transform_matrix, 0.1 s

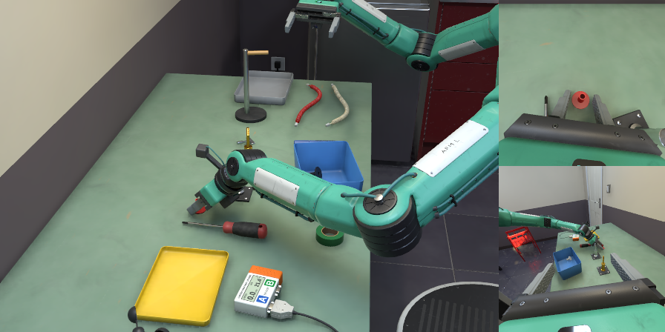R 634 -137 312, -4 97 -26, 100 5 4, 110. L 762 336 18, 67 -15 -73, -22 -98 0, 43. Camera 209 1399 822, 32 -80 -51, -93 -36 -2
right matrix: -0.052 0.998 -0.040 0.634 0.257 0.052 0.965 -0.137 0.965 0.039 -0.259 0.312; gripper: 0.110
left matrix: 0.709 -0.221 0.669 0.762 -0.159 -0.975 -0.154 0.336 0.687 0.003 -0.727 0.018; gripper: 0.043

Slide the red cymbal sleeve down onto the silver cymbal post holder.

right matrix: -0.053 0.998 -0.040 0.634 0.257 0.052 0.965 -0.137 0.965 0.041 -0.259 0.313
left matrix: 0.717 -0.221 0.661 0.762 -0.164 -0.975 -0.149 0.337 0.678 -0.002 -0.735 0.019; gripper: 0.050
